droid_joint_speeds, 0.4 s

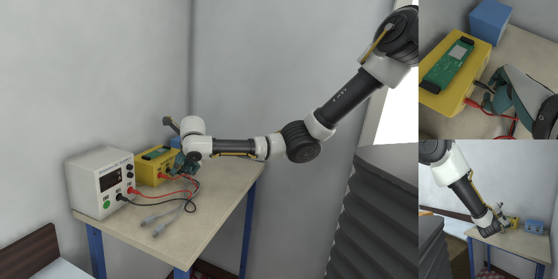R joints 16 28 75 -3 -87 132, 451 -540 27, 47 -5 -88, -59 -76 -27, 9, tips 17 30 107, 17 65 108, 6 44 74, -10 40 66, -22 39 59. Torso joints 378. Camera 545 250 442, -24 -91 -33, -97 24 4

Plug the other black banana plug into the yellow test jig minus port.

[0.04, 0.00, -0.05, 0.00, 0.02, -0.02, 0.98, 0.003, 0.015, -0.001, 0.002, -0.012, 0.001, 0.000, 0.000, 0.000, 0.000, 0.000, 0.000, 0.000, 0.000, 0.000, 0.000]
